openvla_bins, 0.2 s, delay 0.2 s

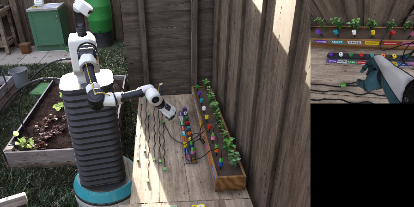R 80 70 1899, -7 46 89, 94 32 -9, 11, tips 15 28 124, 15 65 125, 7 43 74, -10 40 66, -21 39 59. Base. Camera 1066, -6 -88 -47

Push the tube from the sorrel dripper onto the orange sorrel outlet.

124 129 134 134 116 104 29 128 128 128 128 128 128 128 128 128 128 128 128 128 128 128 128 128 128
